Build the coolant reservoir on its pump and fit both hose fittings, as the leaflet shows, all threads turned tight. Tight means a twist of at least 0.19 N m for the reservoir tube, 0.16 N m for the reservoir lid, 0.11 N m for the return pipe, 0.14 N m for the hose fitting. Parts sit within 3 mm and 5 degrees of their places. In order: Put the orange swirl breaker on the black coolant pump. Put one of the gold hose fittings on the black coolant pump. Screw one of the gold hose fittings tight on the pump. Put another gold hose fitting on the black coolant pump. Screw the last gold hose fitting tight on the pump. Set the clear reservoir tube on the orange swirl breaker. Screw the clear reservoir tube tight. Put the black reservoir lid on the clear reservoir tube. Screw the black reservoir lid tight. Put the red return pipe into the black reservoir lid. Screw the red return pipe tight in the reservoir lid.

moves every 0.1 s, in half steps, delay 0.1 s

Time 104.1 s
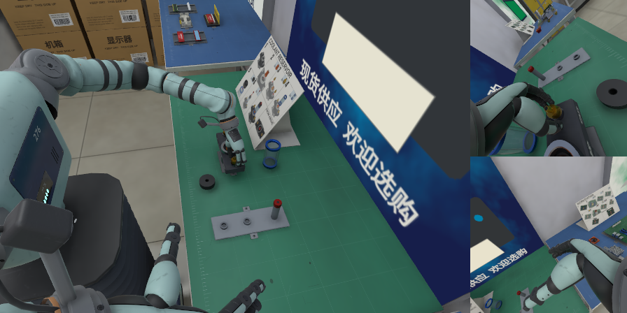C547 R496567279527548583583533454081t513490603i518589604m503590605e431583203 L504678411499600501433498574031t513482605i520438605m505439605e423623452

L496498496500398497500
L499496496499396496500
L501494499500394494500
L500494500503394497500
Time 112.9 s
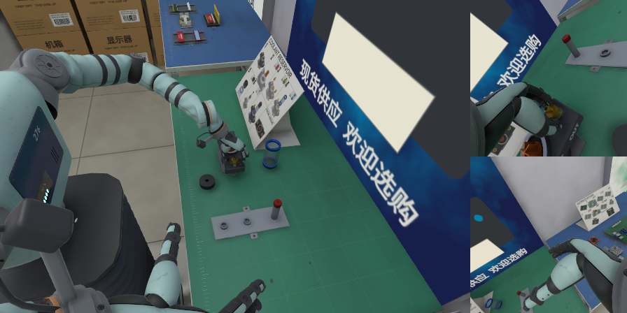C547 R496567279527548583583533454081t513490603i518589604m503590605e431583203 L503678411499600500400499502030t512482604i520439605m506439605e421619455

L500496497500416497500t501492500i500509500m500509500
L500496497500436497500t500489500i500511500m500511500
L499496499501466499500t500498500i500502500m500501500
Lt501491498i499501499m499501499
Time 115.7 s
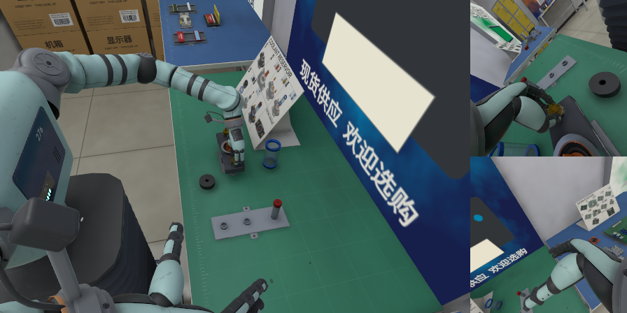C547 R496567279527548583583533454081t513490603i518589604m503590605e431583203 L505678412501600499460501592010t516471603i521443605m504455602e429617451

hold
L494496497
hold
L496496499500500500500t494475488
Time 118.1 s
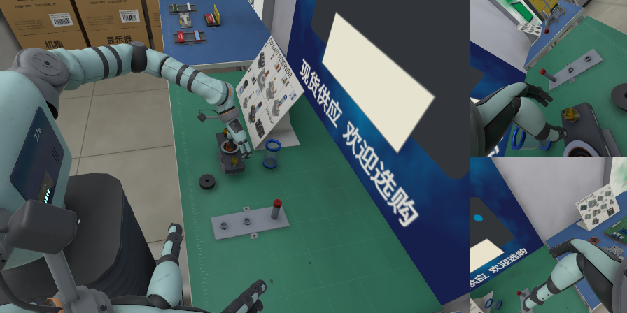C547 R496567278527548583583533454081t513490603i518589604m503590605e431583203 L507668412510600501436505576058t513496604i520426606m505426605e424610457

L537472517500480472500m500495500
L541476519500478472500
L546476519499478476500
L551476520496478487500
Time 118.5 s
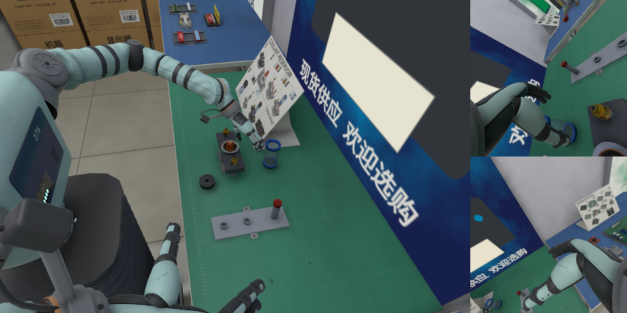C547 R496567279527548583583533454081t513490603i518589604m503590605e431583203 L517662417529595505427519565071t513503604i520419605m505419605e422610458

L552480522493478504500
L552482522493478518500
L553486521493478524500
L552490519493478527500
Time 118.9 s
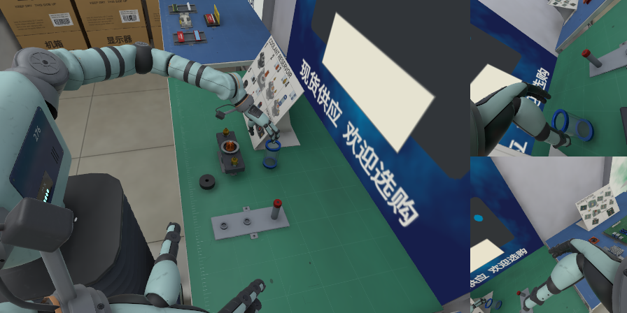C547 R496567279527548583583533454081t513490603i518589604m503590605e431583203 L529659421523597504416517551071t512503604i520419605m505419605e429610454

L548498520493478527500
L542506518495480524500
L523514509498482516500
L506520503498486507500
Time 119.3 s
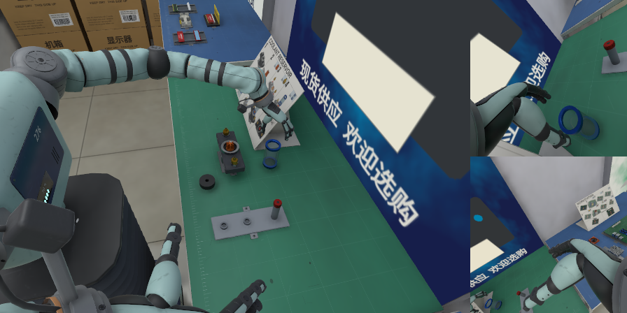C547 R496567279527548583583533454081t513490603i518589604m503590605e431583203 L538660425503600501407503537071t512503604i520419605m505419605e442607444

L499514501
L496506501500498500500
L496502501
hold
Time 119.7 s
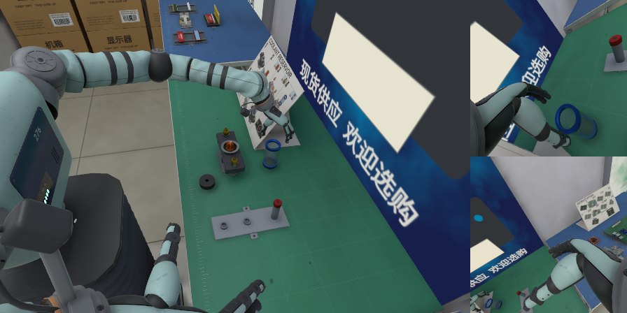C547 R496567279527548583583533454081t513490603i518589604m503590605e431583203 L538663425501600500405501532071t512503604i520419605m505419605e444608441

hold
hold
L496514499
L493532496
L493538496
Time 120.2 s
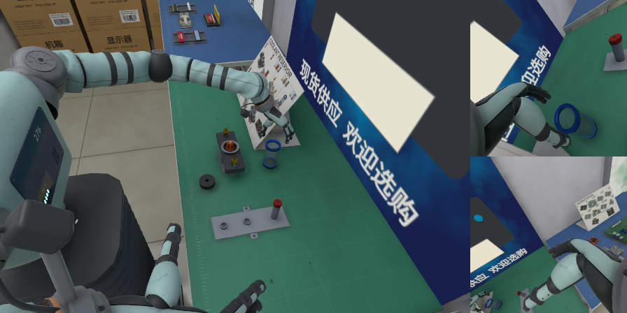C547 R496567278527548583583533454081t513490603i518589604m503590605e431583203 L538665425501600500405501532071t512503604i520419605m505419605e444609441

L496534499
L497524500
L497516500
L497510500501500501500
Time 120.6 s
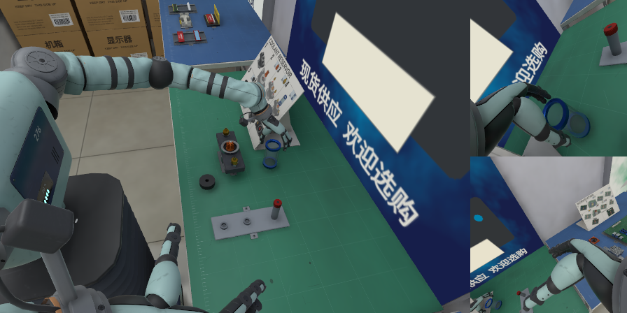C547 R496567279527548583583533454081t513490603i518589604m503590605e431583203 L538673424501600500405501532071t512503604i520419605m505419605e444613439

L499504501
hold
hold
Lt500495500i500503500m500503500
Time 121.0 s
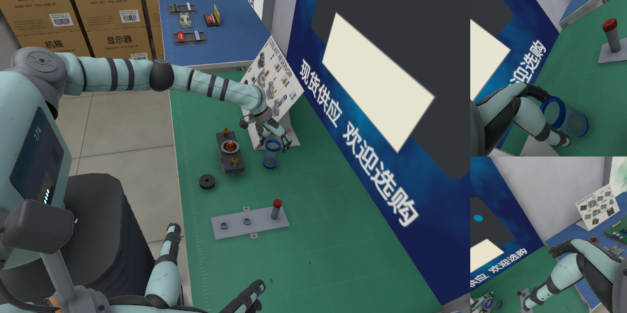C547 R496567278527548583583533454081t513490603i518589604m503590605e431583203 L538674424500600501405500532071t512503604i520419605m505419605e445614438

Lt500490500i500509500m500509500
Lt500487500i500512500m500512500
Lt500497500i500501500m500501500
Lt500492500i500503500m500503500
Lt501487500i500504500m500504500
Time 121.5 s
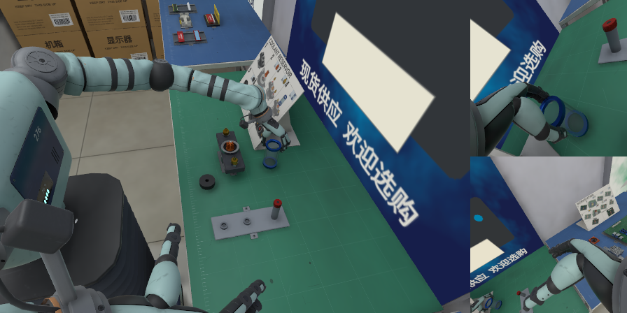C547 R496567278527548583583533454081t513490603i518589604m503590605e431583203 L538674424500600501405500532052t513493604i520429605m505428605e445614438

L497498500t501482499i499508500m500508499
Lt501486499i499508500
Lt501484497i499511499m500508498
Lm500508499
